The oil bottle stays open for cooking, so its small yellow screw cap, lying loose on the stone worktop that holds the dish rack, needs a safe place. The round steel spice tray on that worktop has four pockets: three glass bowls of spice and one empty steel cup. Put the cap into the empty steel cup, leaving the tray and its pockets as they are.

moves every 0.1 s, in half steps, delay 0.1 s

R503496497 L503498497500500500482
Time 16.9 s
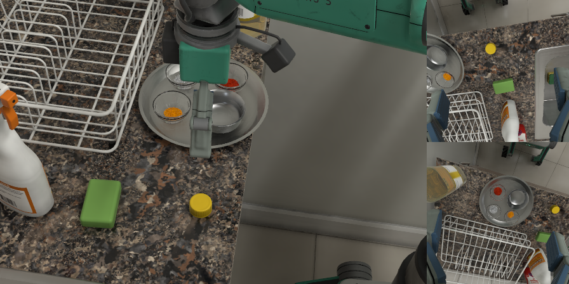C551 R520612446500600500491500400116e600565475 L500633371500600500491500400116e570569324

L502510501
L501528504500500500464
L499552508
R501498498 L498572512500500500460
L498586512500500500465
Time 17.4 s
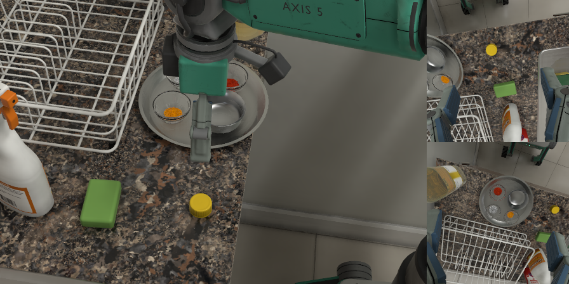C551 R520612446500600500491500400116e600566475 L499644374500600500491500400074e568571326

L498590514
L500592513
L500592513
L499588510
L500580506
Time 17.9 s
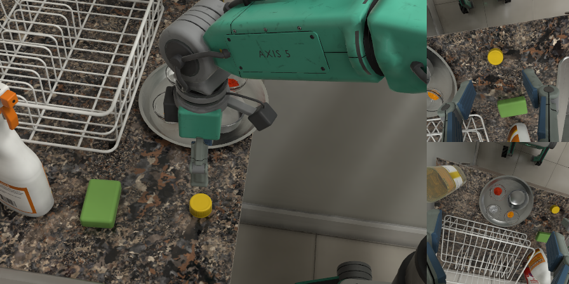C551 R520612446500600500491500400116e600566475 L498669378501600500491500400061e560577333

L501566504
L502550501
L503528499
L503510499
hold
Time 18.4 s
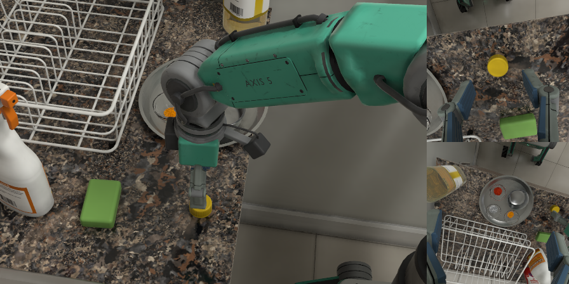C551 R520612446500600500491500400116e600565475 L498681378500600500491500400061e556580336

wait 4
L504494495
hold
hold
hold
L501518498
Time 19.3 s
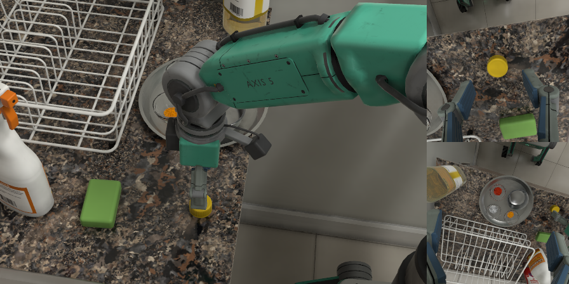C551 R520612446500600500491500400116e600565475 L498680378500600500491500400061e557580336

L501540498
L503550499
L501546498
L503534497
L503522497
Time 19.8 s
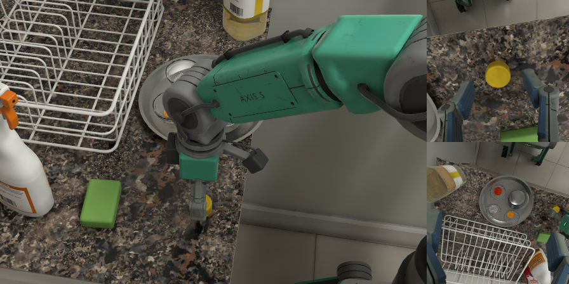C551 R520612446500600500491500400116e600566475 L498691378501600500491500400061e552584339

L503510499
hold
hold
L501496496502500501464
hold
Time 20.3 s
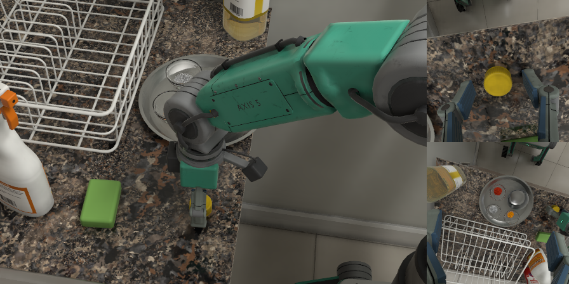C551 R520612446500600500491500400116e600565475 L498693378500600500491500400061e552585339

hold
hold
hold
hold
hold
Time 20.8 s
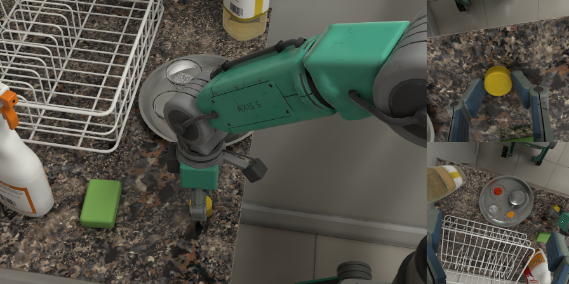C551 R520612446500600500491500400116e600565475 L498693378500600501491501400036e552585339

hold
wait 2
Le485506487
L503498499e470510463
Le457516444
Le453522438
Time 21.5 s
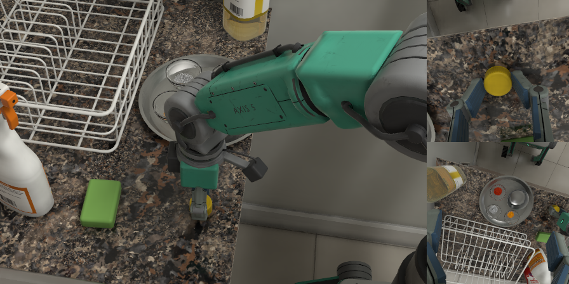C551 R520612446500600500491500400116e600565475 L498693378500600500491500400036e547586332

Le451528438
Le453534438
Le452540440
L503498499e452548440
Le451554442
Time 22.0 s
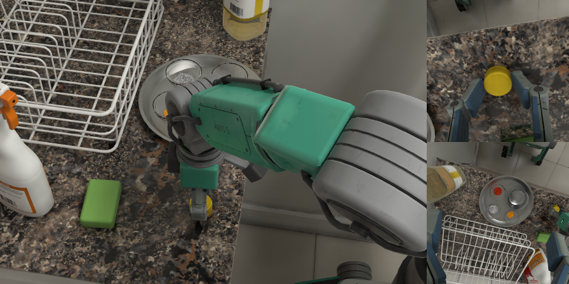C551 R520612446500600500491500400116e600566475 L498693378500600500491500400036e536594315

Le452560447
L503496499e455566450
L502484501e469550465
L503466503e490518484
L506446519e506490508
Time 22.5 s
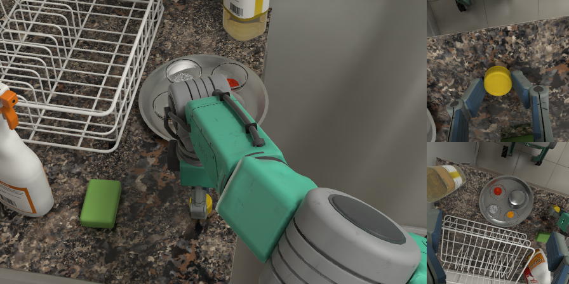C551 R520612446500600500491500400116e600565475 L498690379500600501491501400036e527605304

L511434537e512480529
L513434557e509482549
L516444573e509490564
L519458584e507498576
L519468590499500502500e507506582
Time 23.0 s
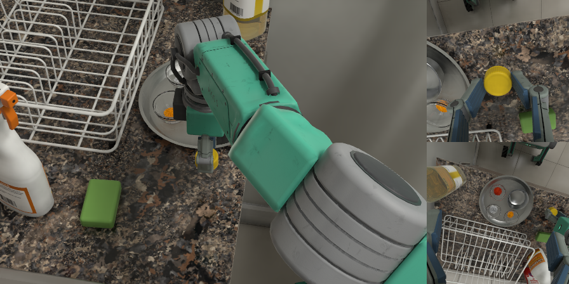C551 R520612446500600500491500400116e600566475 L501676394501600500491500400036e531601317

L518478592e508512587
L518488592e510520587
L518498588e504532579
L518510580e503538575
L514520559e502534558
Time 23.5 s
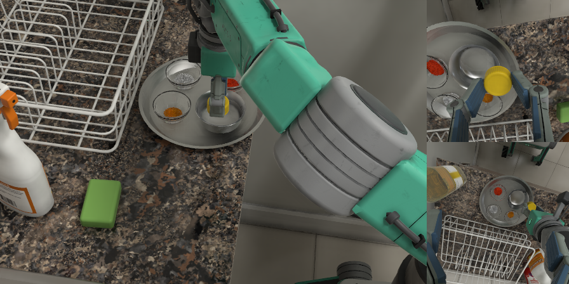C551 R520612446500600500491500400116e600565475 L506674418500600499491499400036e533607339

L510526535
L504520514
hold
hold
hold
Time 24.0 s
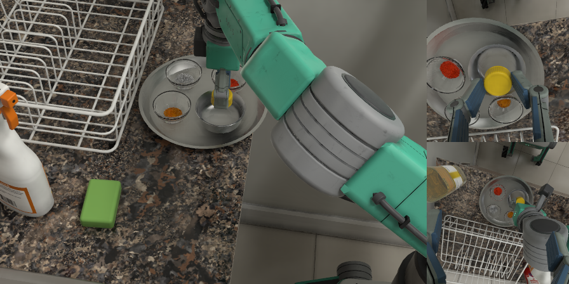C551 R520612446500600500491500400116e600565475 L507678423500600500491500400036e533610343

L503498499
L502512501
L502528501
L503538499
L503540499
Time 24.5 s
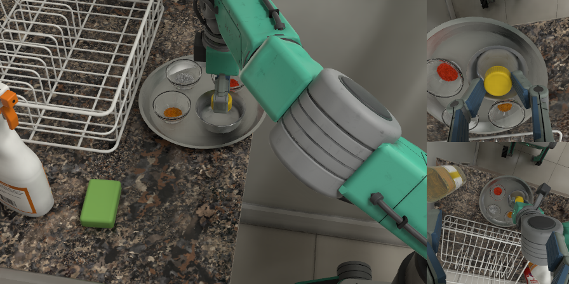C551 R520612446500600500491500400116e600565475 L507684424500600500491500400036e532612344

L503536499
L503526499
L503516499
L501508496
L501502496
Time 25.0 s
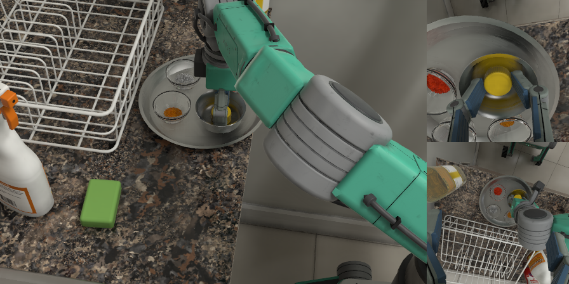C551 R520612446500600500491500400116e600565475 L507691424500600500491500400036e531615345

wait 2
L503496499500500500514
L503496499500500500504
hold
L501494498
L501488498
L503478497e499502497
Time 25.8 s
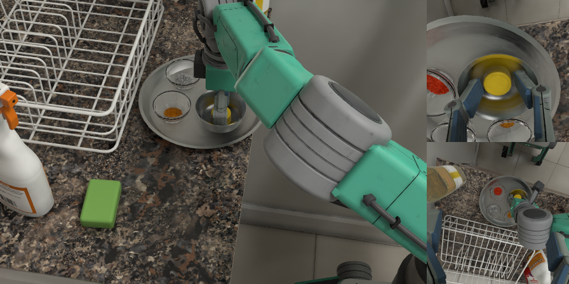C551 R520612446500600500491500400116e600565475 L506691424500600500491500400040e532614345

L503464497
L502444494
L501424490500500500540
L500410473500500500540e508466475
L499404458500500500540
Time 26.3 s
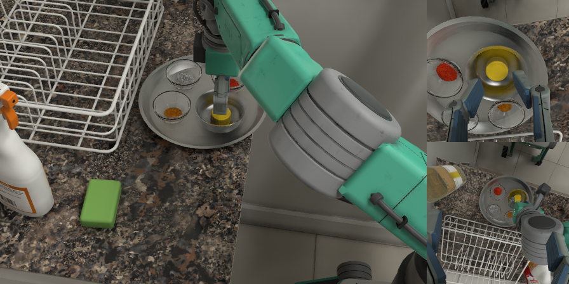C551 R520612446500600500491500400116e600565475 L507677423500600500491500400040e534608342

L495416444500500500540
L496434440500500500540
L499464458500500500530
hold
L503498499
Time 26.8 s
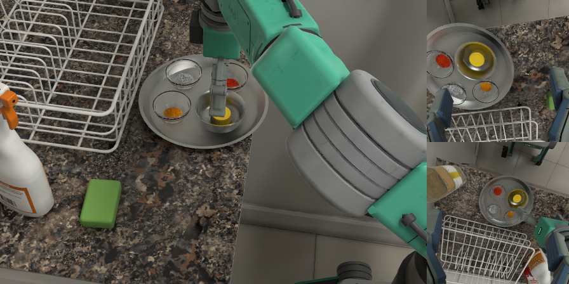C551 R520612446500600500491500400116e600566475 L506661411499600501491501400116e535600331

hold
hold
hold
hold
hold
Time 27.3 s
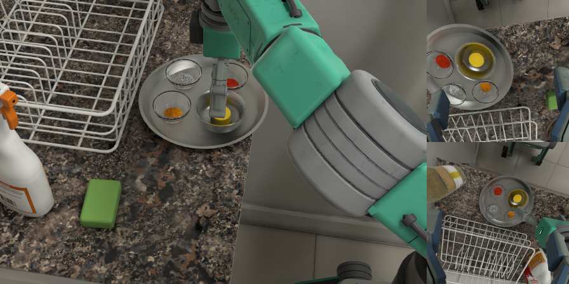C551 R520612446500600500491500400116e600566475 L506661412500600500491500400116e535600332

hold
hold
hold
hold
hold
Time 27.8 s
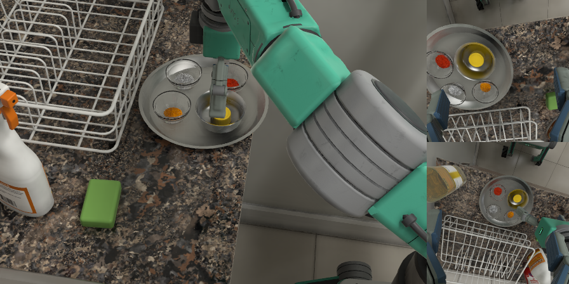C551 R520612446500600500491500400116e600566475 L506661412500600500491500400116e535600332

done
